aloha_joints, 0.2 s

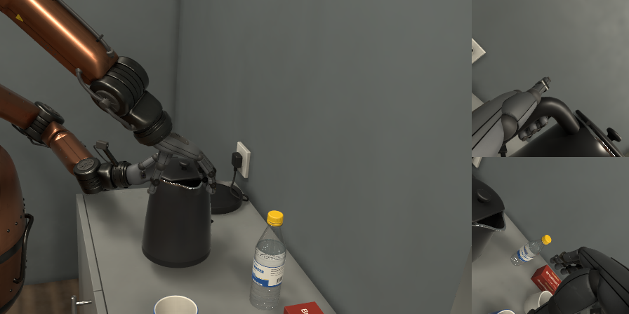R joints 0 11 -27 114 22 15 -50, 466 -359 305, 1 0 -100, 100 0 1, 81, tips 13 -11 103, 18 89 104, 3 90 106, -11 90 102. L joints 49 111 56 109 -60 -46 25, 512 -92 207, 33 -91 25, -94 -35 -4, 0, tips 52 -82 67, 18 -39 71, 4 -39 66, -10 -40 63. Torso joints 250. Camera 237 -1158 725, 35 85 -39, 94 -34 9
[0.848, 1.934, 0.974, 1.899, -1.055, -0.794, 0.430, 0.00, 0.052, -0.082, 0.067, 0.018, -0.039, 0.071, 0.004, -0.039, 0.066, -0.010, -0.040, 0.063, -0.002, 0.193, -0.476, 1.987, 0.378, 0.265, -0.879, 1.00, 0.013, -0.011, 0.103, 0.018, 0.089, 0.104, 0.003, 0.090, 0.106, -0.011, 0.090, 0.102, 0.250]

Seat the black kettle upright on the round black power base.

[0.840, 1.915, 0.955, 1.891, -1.081, -0.848, 0.493, 0.00, 0.051, -0.082, 0.067, 0.018, -0.039, 0.067, 0.004, -0.040, 0.064, -0.010, -0.041, 0.062, -0.001, 0.191, -0.473, 1.993, 0.380, 0.260, -0.882, 1.00, 0.012, -0.012, 0.103, 0.018, 0.089, 0.104, 0.003, 0.090, 0.106, -0.011, 0.090, 0.102, 0.251]
